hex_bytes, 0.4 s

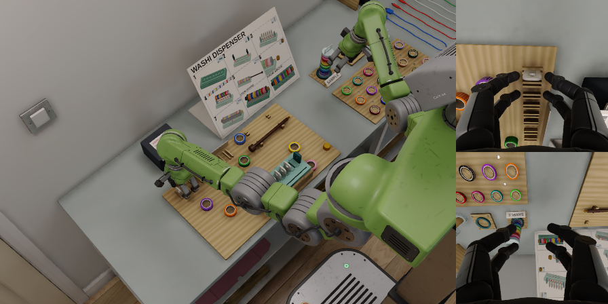R 333 1255 1156, -19 96 20, -74 0 -68, 50, tips 18 -33 147, 18 33 147, -18 33 147, -18 -33 147. L -217 1413 765, 0 100 0, -69 0 73, 40, tips 18 28 147, 18 -28 147, -18 -28 147, -18 28 147. Base. Camera 1462, -4 84 54, 100 5 0

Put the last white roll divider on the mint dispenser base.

80080080080080080099E8008008008008008008008008008008008008077F57FE800800800B9B8007C0800800841800800800800800800800800800800
